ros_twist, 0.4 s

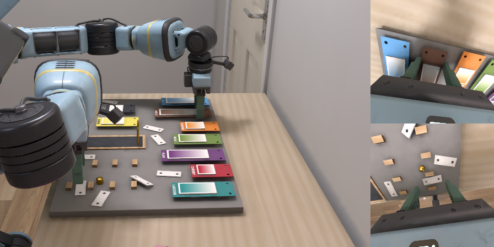R 363 -144 868, -1 -1 -100, 2 -100 1, 65. L 675 214 836, 0 0 -100, -4 -100 0, 55. Base. Camera 473 -1041 1410, 12 89 -44, 99 -12 3

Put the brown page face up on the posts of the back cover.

right_twist: {linear: {x: 0.000, y: 0.000, z: 0.000}, angular: {x: 0.00, y: 0.00, z: 0.00}}
right_gripper: {position: 0.065}
left_twist: {linear: {x: -0.054, y: -0.032, z: 0.068}, angular: {x: 0.00, y: 0.00, z: 0.00}}
left_gripper: {position: 0.045}
cmd_vel: {linear: {x: 0.000, y: 0.000}, angular: {z: 0.000}}
